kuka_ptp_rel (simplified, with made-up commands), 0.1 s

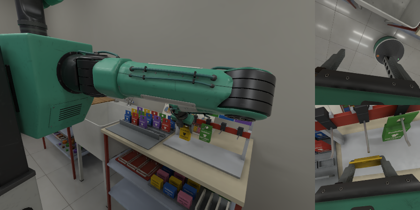R joints 91 93 -115 129 -140 54 69, 473 -476 137, 56 -14 -82, -25 -97 -1, 61. L joints 110 90 -86 117 102 -112 29, 400 501 376, 0 0 -100, 0 -100 0, 110. Torso joints 736. Base. Camera -276 -592 481, 89 35 -28, 38 -92 6

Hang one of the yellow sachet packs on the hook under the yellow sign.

R: PTP_REL {A1 -0.04, A2 0.15, A3 0.03, A4 -0.07, A5 0.05, A6 -0.15, A7 -0.18}
R: GRIP(59.5)
